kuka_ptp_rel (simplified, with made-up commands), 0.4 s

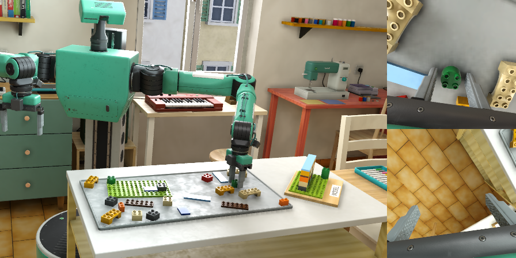R joints 102 25 -90 86 -80 95 -119, 633 -87 1000, 0 1 -100, 0 100 1, 110. L joints 75 97 -89 100 89 -75 -51, 403 654 805, 1 1 -100, 81 58 1, 46. Torso joints 539. Base. Camera 2073 569 1514, -95 -6 -29, -9 99 9

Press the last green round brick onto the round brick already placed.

L: PTP_REL {A1 0.00, A2 -0.01, A3 0.05, A4 -0.07, A5 0.12, A6 -0.16, A7 -0.08}
L: GRIP(0.0)
